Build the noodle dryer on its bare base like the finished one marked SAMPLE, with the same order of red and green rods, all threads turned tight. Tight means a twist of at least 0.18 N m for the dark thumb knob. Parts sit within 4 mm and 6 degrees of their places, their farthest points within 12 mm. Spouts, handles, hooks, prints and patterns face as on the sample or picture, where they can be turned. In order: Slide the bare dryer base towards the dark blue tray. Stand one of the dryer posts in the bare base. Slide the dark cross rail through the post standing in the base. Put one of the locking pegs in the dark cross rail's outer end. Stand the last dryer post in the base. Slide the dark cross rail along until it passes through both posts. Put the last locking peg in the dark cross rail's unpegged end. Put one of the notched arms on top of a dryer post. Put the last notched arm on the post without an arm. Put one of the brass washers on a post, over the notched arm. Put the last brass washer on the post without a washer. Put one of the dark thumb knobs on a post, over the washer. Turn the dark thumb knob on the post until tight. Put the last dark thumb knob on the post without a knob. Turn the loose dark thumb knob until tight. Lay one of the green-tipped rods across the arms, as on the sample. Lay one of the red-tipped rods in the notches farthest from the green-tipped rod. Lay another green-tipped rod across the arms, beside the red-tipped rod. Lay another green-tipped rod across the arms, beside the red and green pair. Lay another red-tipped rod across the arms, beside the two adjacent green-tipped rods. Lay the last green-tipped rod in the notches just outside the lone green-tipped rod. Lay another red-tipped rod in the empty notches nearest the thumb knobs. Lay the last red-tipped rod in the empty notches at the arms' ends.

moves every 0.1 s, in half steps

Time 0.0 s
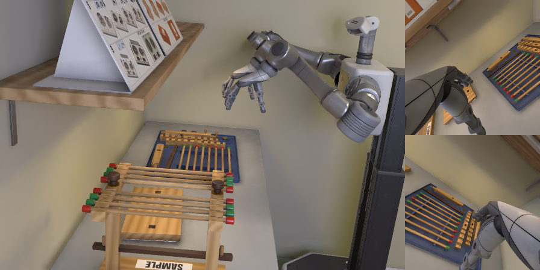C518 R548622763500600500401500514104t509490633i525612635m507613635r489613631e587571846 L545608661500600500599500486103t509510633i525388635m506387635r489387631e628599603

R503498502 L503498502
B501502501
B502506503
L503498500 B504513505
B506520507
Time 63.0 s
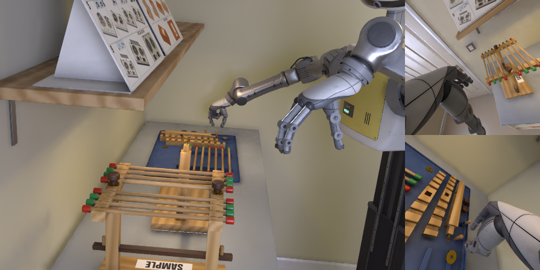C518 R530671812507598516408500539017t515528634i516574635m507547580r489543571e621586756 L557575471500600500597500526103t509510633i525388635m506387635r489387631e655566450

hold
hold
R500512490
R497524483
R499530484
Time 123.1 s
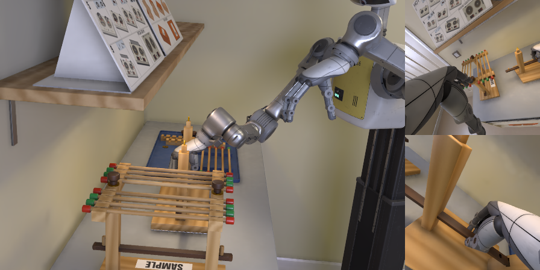C518 R494661614500600499400500500013t516534635i524563635m505562635r489543571e565632688 L568575527500600500596500527103t509510633i525388635m506387635r489387631e667566507

R501498516e485492517
R501498516e489494512
R501498516
R502498511
hold
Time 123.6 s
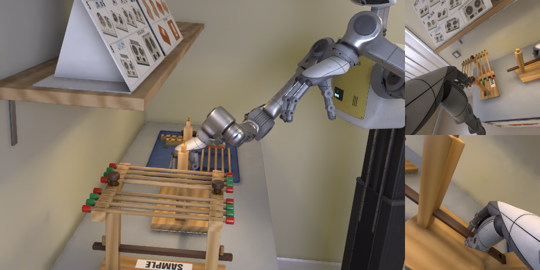C518 R494661617500600499400500500013t516534635i524563635m505562635r489543571e563632692 L568575527500600500596500527103t509510633i525388635m506387635r489387631e667566507

hold
hold
R503498520e489496519
R503498537e480494540
R502498548e479496552
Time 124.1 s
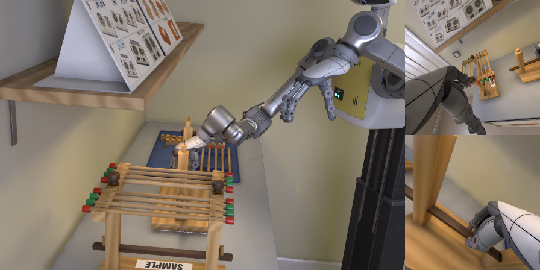C518 R494661621500600499400500500013t516534635i524563635m505562635r489543571e561631697 L568575527500600500596500527103t509510633i525388635m506387635r489387631e667566507

R504498552e487500548
R503498550e495506541
R502498544
R502498528
hold
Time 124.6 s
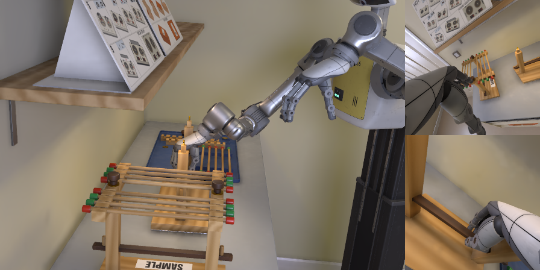C518 R494661630500600499400500500012t516534635i524563635m505563635r489543571e560633707 L568575527500600500596500527103t509510633i525388635m506387635r489387631e667566507

R501498506
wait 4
Rt500502500i500499500m501500500
Rt500501500i500499500m500499500
Rt500499500i500501500m499500500
Rm499500499
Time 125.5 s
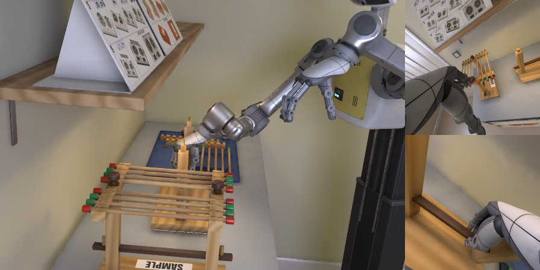C518 R494661631500600499400500500016t515533635i525564636m505564636r489543571e560633707 L568575527500600500596500527103t509510633i525388635m506387635r489387631e667566507

Rt500500499m500501499
Rt500499500i500501500
Rt499496500i500505500m500505500
Rt499493499i500508500m501508500
Rt499496499m501508501
